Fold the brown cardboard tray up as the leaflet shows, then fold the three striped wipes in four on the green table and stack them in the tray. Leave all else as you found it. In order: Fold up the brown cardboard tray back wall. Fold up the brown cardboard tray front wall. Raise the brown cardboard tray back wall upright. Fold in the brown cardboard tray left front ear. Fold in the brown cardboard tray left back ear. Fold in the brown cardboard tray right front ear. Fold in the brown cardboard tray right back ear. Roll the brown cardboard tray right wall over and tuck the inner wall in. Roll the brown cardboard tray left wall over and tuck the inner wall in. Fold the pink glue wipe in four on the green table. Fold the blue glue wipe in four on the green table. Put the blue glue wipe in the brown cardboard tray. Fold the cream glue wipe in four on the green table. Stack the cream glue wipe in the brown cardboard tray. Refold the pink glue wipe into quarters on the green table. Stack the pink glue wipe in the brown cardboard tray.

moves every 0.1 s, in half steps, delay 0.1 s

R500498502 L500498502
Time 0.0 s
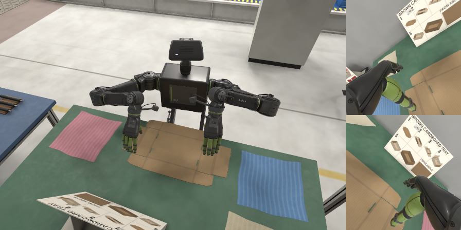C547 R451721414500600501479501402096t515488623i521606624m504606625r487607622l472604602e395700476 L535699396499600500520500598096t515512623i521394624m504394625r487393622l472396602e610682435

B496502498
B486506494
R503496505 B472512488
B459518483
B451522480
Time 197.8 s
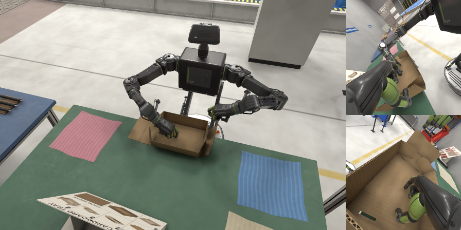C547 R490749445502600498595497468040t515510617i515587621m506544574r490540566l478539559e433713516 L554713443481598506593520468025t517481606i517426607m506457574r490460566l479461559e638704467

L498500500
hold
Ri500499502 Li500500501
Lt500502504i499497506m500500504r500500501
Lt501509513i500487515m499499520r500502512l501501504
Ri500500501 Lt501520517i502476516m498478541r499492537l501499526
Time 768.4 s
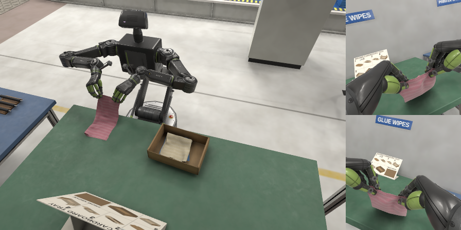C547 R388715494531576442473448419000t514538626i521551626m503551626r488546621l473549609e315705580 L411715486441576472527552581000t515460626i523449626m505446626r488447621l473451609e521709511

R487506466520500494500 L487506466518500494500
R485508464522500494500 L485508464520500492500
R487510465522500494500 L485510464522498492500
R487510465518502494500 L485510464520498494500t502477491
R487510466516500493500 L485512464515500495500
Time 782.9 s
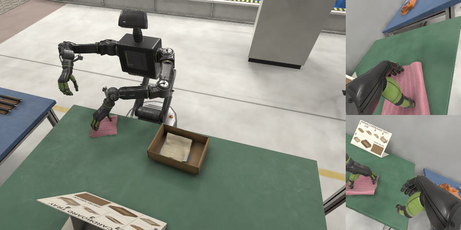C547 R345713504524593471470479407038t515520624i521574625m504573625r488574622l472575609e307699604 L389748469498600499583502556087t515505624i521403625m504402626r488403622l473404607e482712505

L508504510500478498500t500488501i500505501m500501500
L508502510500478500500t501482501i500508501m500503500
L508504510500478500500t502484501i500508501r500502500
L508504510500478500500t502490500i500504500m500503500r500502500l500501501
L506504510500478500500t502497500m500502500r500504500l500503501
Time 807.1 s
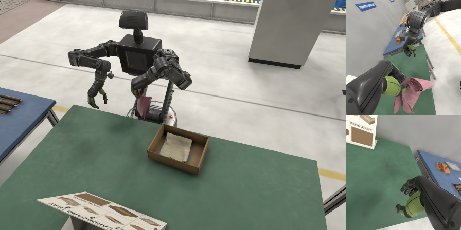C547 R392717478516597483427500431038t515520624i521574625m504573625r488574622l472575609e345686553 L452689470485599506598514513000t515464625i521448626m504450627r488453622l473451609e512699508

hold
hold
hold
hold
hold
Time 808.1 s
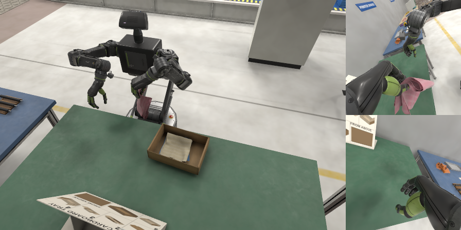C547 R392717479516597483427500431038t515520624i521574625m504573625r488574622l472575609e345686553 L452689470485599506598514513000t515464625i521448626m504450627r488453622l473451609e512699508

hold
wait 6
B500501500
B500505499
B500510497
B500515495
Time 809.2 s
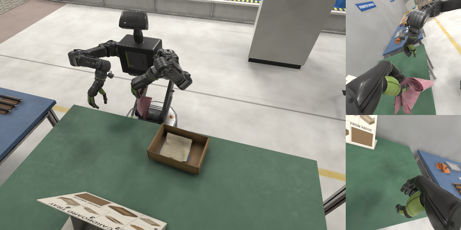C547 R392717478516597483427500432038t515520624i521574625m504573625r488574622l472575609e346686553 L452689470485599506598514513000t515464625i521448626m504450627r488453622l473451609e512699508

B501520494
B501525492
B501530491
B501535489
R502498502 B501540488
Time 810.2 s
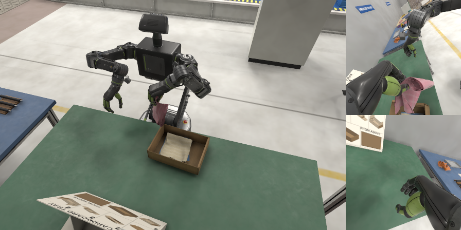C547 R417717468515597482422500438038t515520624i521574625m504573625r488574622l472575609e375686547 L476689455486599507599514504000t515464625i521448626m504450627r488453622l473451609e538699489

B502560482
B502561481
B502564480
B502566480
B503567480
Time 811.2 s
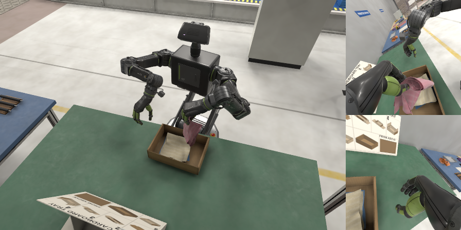C547 R461717444512597480413500450038t515520624i521574625m504573625r488574622l472575609e431686529 L518689422487599509598514490000t516464625i521448626m504450627r488453622l473451609e583699447

B503566480
B503564481
B502563481
B502560482
B502557482
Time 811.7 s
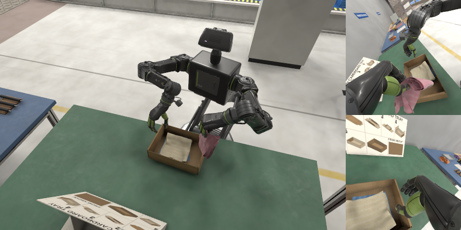C547 R481717430510597479410500457038t515520624i521574625m504573625r488574622l472575609e457686517 L536689403488599510597514482000t516464625i521448626m504450627r488453622l473451609e603699424

L499496504 B502554483
B502551484
B502547486
B501544487
B501539488
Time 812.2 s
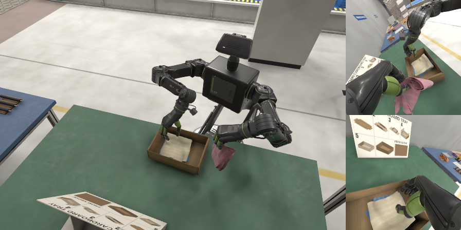C547 R497717418509597479407500462038t515520624i521574625m504573625r488574622l472575609e478686505 L550689388488599511596514476000t516464625i521448626m504450627r488453622l473451609e618699403

B501534489
B501530491
B500526492
B500521494
B501516495
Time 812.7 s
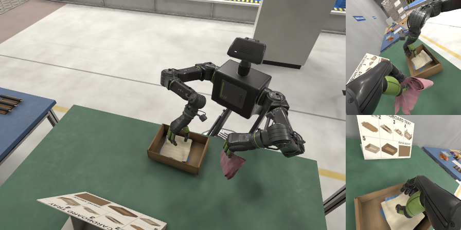C547 R506717410508597478406500466038t515520624i521574625m504573625r488574622l472575609e491686498 L557689378489599511595514473000t516464625i521448626m504450627r488453622l473451609e627699390

B501510497
B500505498
hold
hold
hold
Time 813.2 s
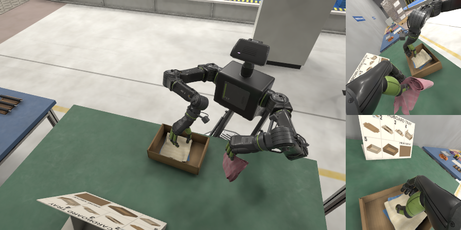C547 R507717408508597478406500467038t515520624i521574625m504573625r488574622l472575609e495686495 L559689376489599511595514472000t516464625i521448626m504450627r488453622l473451609e629699387

hold
hold
hold
hold
hold
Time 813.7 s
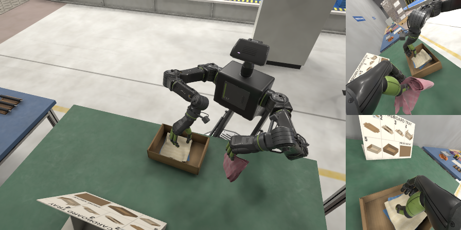C547 R508717408508597478406500467038t515520624i521574625m504573625r488574622l472575609e495686495 L559689376489599511595514472000t516464625i521448626m504450627r488453622l473451609e629699387

hold
hold
hold
hold
hold
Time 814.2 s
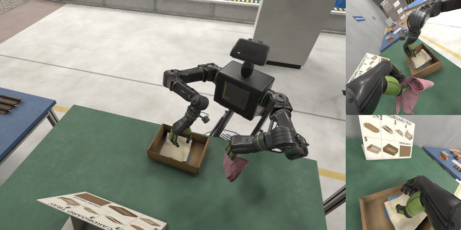C547 R507717408508597478406500467038t515520624i521574625m504573625r488574622l472575609e495686495 L559689376489599511595514472000t516464625i521448626m504450627r488453622l473451609e629699387

hold
hold
hold
hold
hold
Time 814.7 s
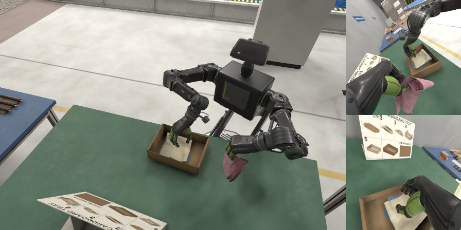C547 R507717408508597478406500467038t515520624i521574625m504573625r488574622l472575609e495686495 L559689376489599511595514472000t516464625i521448626m504450627r488453622l473451609e629699387

hold
hold
hold
hold
hold
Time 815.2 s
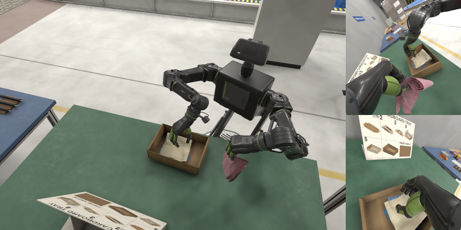C547 R507717408508597478406500467038t515520624i521574625m504573625r488574622l472575609e495686495 L559689376489599511595514472000t516464625i521448626m504450627r488453622l473451609e629699387

hold
hold
Rt500497501i500504501m500497498r500499500
Rt500488502i498514502m501483488r500491497l501496500
Rt500477501i496524501m501475472r501473480l504480492
Rt500473498i494525498m502475457r502468459l507464472
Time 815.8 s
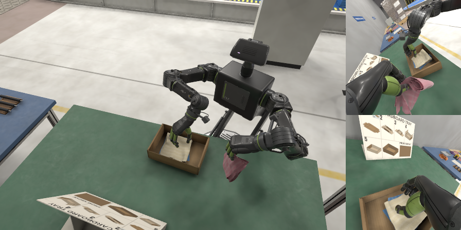C547 R507717408508597478406500467042t515516625i521579627m504568622r488572621l472575609e495686495 L559689376489599511595514472000t516464625i521448626m504450627r488453622l473451609e629699387

Rt500479497i496518496m501487462r502479454l505469456
Rm501496482r501493466l503485463
Rm501499494l500498478
Rm500500497l500501493
Rr500500498l500501497
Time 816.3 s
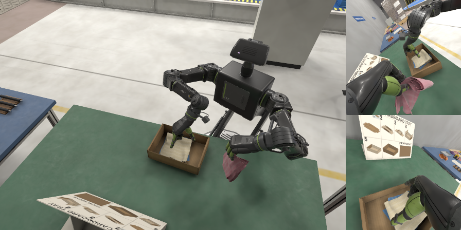C547 R507717408508597478406500467071t515488623i515605624m506543578r490540568l479538563e495686495 L559689376489599511595514472000t516464625i521448626m504450627r488453622l473451609e629699387

Rt500508501i499496501l500501498
R502502502t500517502i499489502
R502508500t500516501i500489501
R502514498498498500500t500513500i500487500
R502518498t500511500i500489500
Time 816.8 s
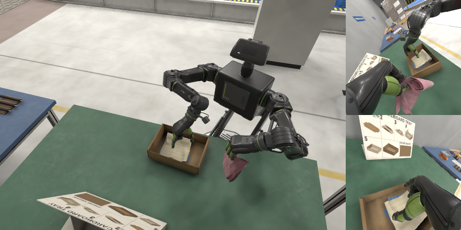C547 R508718408508597478406500467053t515502625i515596626m506544574r490540566l478539560e495686495 L559689376489599511595514472000t516464625i521448626m504450627r488453622l473451609e629699387

R500522500498498500500t500513500i500488500
R500522498t500507500i500487500
R502520498498498500500t500504500
R504520499t500502500i500495500
R502520498498498500500i500498500
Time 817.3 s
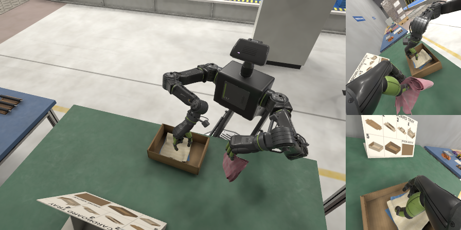C547 R508724406509597477406500465030t515516625i515577625m506544574r490540566l478539560e494690495 L559689376489599511595514472000t516464625i521448626m504450627r488453622l473451609e629699387

R500520498t500499500
R500522498498498500500t501504499i501494499m500500499r500500499
R500522498t500501500i500499500m501500500
R500520498t500506499i500495499m500500499
R501518496t500499500i500502500m500500501
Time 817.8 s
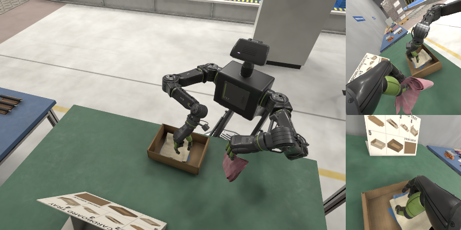C547 R509731405509597476407500463025t515519624i516573625m506543574r490540566l478539559e493694494 L559689376489599511595514472000t516464625i521448626m504450627r488453622l473451609e629699387

R501520496t500499500
R501520496i500503501
R501520496e500508498
R499520496e500508498
R499520496e500510498
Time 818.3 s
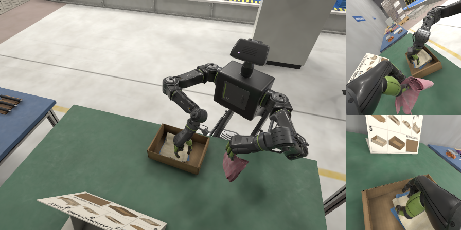C547 R509737404509597476407500463026t515518624i515575625m506543575r490540566l478539559e494697493 L559689376489599511595514472000t516464625i521448626m504450627r488453622l473451609e629699387

R500520498e500510498
R500516498
R500510498
R500504500
R500500502
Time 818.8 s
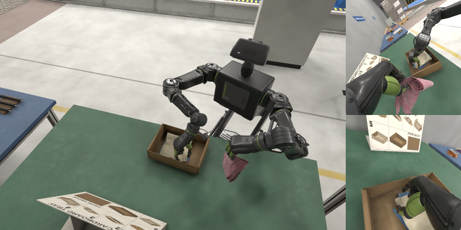C547 R509742402509597476407500463026t515518624i515575626m506543575r490540566l478539559e494699492 L559689376489599511595514472000t516464625i521448626m504450627r488453622l473451609e629699387

hold
hold
R499500504
R499504504
R501508506
R501510506
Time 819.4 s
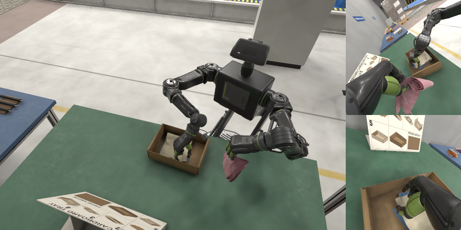C547 R509743402509597476407500463026t515518624i515575626m506543575r490540566l478539559e494699492 L559689376489599511595514472000t516464625i521448626m504450627r488453622l473451609e629699387

R499512506
R499512506
R499508506498500500500
R499504504
hold
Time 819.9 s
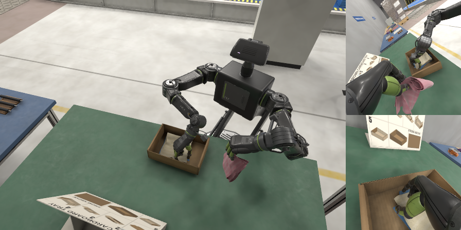C547 R509746403510596475407500463026t515518624i515575626m506543575r490540566l478539559e493701493 L559689376489599511595514472000t516464625i521448626m504450627r488453622l473451609e629699387

hold
hold
R502500502t500499500i500501500
R502502502
R500502502
R500502502
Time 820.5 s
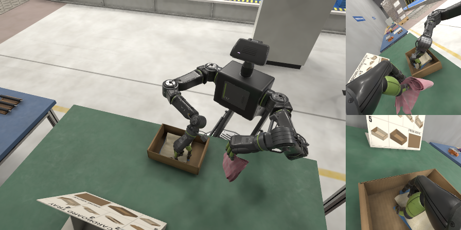C547 R509747403510596475407500463027t515518624i515576626m506543575r490540566l478539559e493702493 L559689376489599511595514472000t516464625i521448626m504450627r488453622l473451609e629699387

R500504500
R502504500
R502502502
R500502502
R500504502
hold
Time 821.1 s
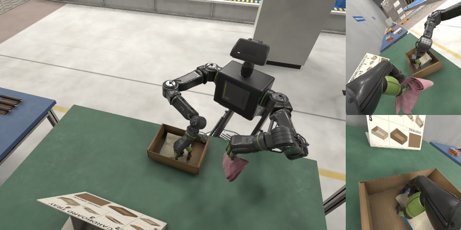C547 R509748403510596475407500463027t515517624i515576626m506543575r490540566l478539559e493703493 L559689376489599511595514472000t516464625i521448626m504450627r488453622l473451609e629699387

hold
Ri499500500
Rt500499501
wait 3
R500504502500500498500t500498500i500501500
R500504502503500497500t500497500
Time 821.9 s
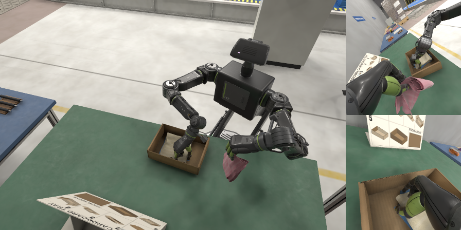C547 R509748403510596475407500463027t515518625i515577626m506543575r490540566l478539559e493703493 L559689376489599511595514472000t516464625i521448626m504450627r488453622l473451609e629699387

R500504502503500497500
R500504502501500494500i500501500
R500504502501500494500t500501500
Rt500501500
hold
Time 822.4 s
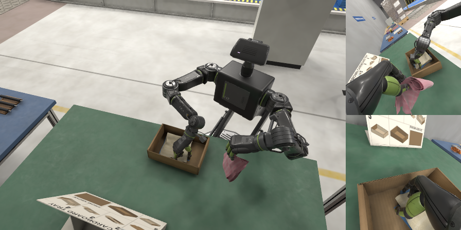C547 R509748403513596477407504463029t515516625i515577625m506543575r490540566l478539559e493703493 L559689376489599511595514472000t516464625i521448626m504450627r488453622l473451609e629699387

hold
Ri500502500
Rt500512500i500489500
hold
R502504502t500512499i500488500
Rt500505500i501489500
Rt500504500i500494500
Rt500503500i500493500
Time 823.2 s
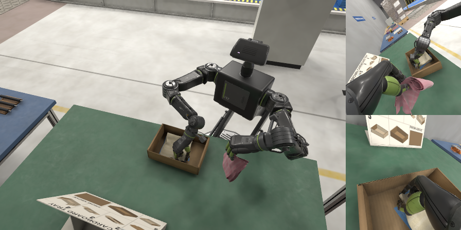C547 R509748402513596477407504463012t515529624i515567626m506543575r490540566l478539559e493703493 L559689376489599511595514472000t516464625i521448626m504450627r488453622l473451609e629699387

Rt500501499i500496499
R501504504t501507498i502489497m500500498r500500499l501500499
Rt501513496i503483495m500500497r500500497l501500497
R502502502t502516495i503483494m500500497
Rt501509497i501491497m500500497r500500497
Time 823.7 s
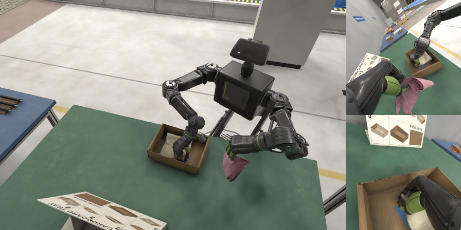C547 R509748403514596477407504463000t516536623i517555624m506543573r490540565l479539558e493703493 L559689376489599511595514472000t516464625i521448626m504450627r488453622l473451609e629699387

R502500502t500501500i500499500m500500497r500500497l501500498
Rt500499501i499501501m500500497l501500498
R500502502t500498501i499502501m500500497r500500497l500500498
R500504502t500496502i499505502m500500497r500501498l500501499
Rm500500501r500501501l500500501
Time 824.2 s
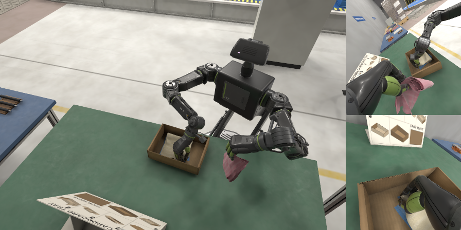C547 R509748402514596477407505463000t515538623i517553624m506544568r490540561l479540555e493703493 L559689376489599511595514472000t516464625i521448626m504450627r488453622l473451609e629699387

Rm500500503r500501503l500500502
Ri500503501m500500504r500500504l500499503
Rt500497501m500500503
R502504502m500500502l500500502
Rr500500501
Rm500500501
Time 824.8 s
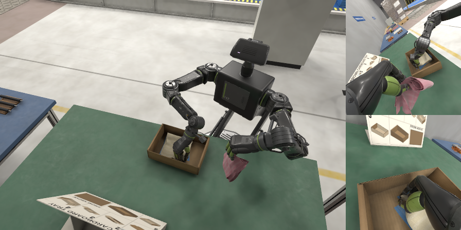C547 R509748402514596477407505463000t515537623i517554624m506543572r490541564l478539558e493703493 L559689376489599511595514472000t516464625i521448626m504450627r488453622l473451609e629699387

hold
R500502502
hold
Ri499502501
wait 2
R501498504500500502500i500503501r500500501
Rt500495501i499507501m500500501l501500501
R501496504499500504500t500492500i499511500r500500501
R501492504499500506500t500492500i499512500m500500501r500500501
R502492502499500506500t500494500i499510500m500500501
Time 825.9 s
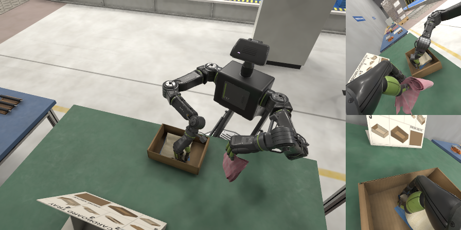C547 R509748403512596477407503463004t515532625i516559625m506544573r490541565l479539559e493703493 L559689376489599511595514472000t516464625i521448626m504450627r488453622l473451609e629699387

R500492502i499504500
hold
hold
hold
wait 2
R499492504
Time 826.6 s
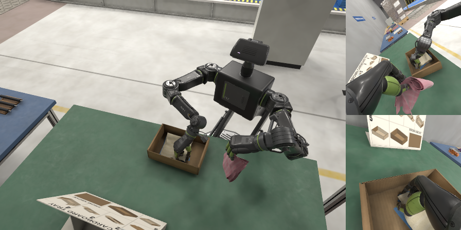C547 R509747403510597476407500463014t515526625i515568625m506544574r490541566l479540559e493702492 L559689376489599511595514472000t516464625i521448626m504450627r488453622l473451609e629699387

R499484504
R499476504498500502500
R499472506
R499470506
R500472508
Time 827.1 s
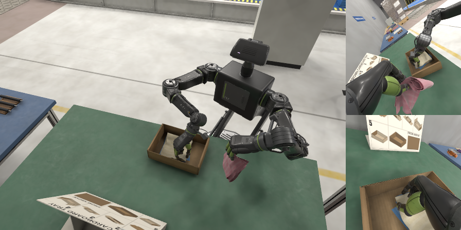C547 R509742403509597476407499463014t515526625i515568625m506544574r490541566l479540559e493700493 L559689376489599511595514472000t516464625i521448626m504450627r488453622l473451609e629699387

R498472510
R497474514
R495472513
R495472515
R495474515
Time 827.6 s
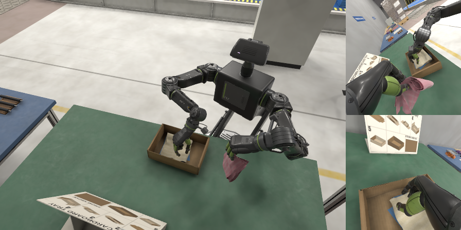C547 R508735406509597475407499463014t515526625i515568625m506544574r490541566l479540559e492697495 L559689376489599511595514472000t516464625i521448626m504450627r488453622l473451609e629699387

R497474516
R497474514e498482508
R495474513
R495478513
R496482511
